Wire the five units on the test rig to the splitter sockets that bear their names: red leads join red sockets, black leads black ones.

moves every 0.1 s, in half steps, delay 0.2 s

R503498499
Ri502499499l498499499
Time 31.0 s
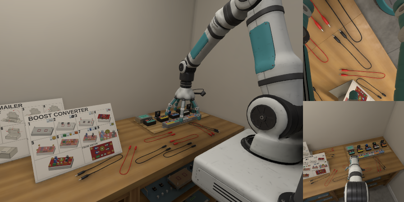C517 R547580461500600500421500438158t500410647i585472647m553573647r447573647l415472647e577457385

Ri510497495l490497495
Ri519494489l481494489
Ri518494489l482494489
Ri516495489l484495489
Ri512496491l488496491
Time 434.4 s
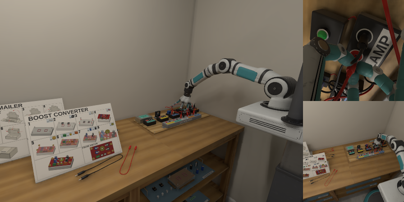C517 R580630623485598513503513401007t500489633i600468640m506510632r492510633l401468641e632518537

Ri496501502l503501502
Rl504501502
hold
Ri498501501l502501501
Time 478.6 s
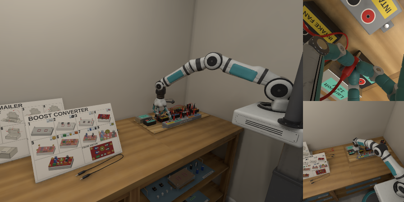C517 R520621560502599513418509444009t500488632i602467638m507509632r492511633l399467638e595510502

R406508499502428516500
R430516501504444512500
R456520501503464509500
R481518499503484507500
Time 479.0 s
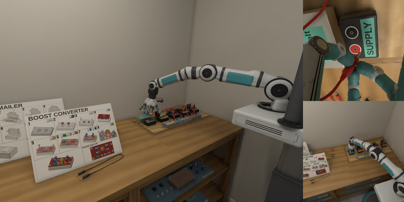C517 R498622560486599510459503409009t500488632i602467638m507509632r492511633l399467638e590527502

R498512499
R503502499
hold
hold
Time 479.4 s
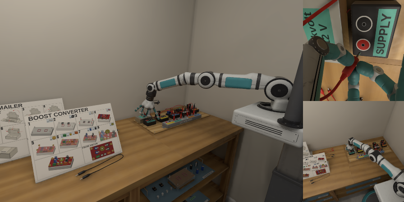C517 R493626560481598510469504405009t500488632i602467638m507509632r492511633l399467638e589538502

hold
hold
R505498496
R505498496500498500500
hold
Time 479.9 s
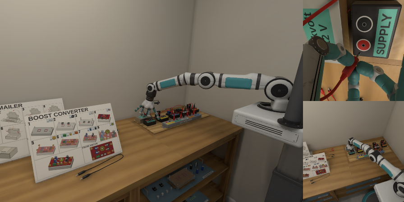C517 R493626560481598510469504405009t500488632i602467638m507509632r492511633l399467638e589538502

hold
R509502501497500501500
R511506502496500502500
R511508502493500503500
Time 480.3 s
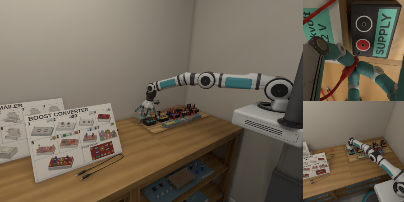C517 R493626560481598509470503405009t500488632i602467638m507509632r492511633l399467638e589538502

R511506502
R512508501496500502500
R507506497
R507504497
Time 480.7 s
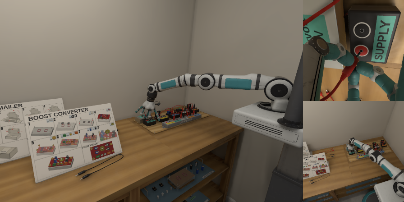C517 R495629560480598506470500405009t500488632i602467638m507509632r492511633l399467638e590540503

R507504497
R507498497
R509498494
R510498492503500499500
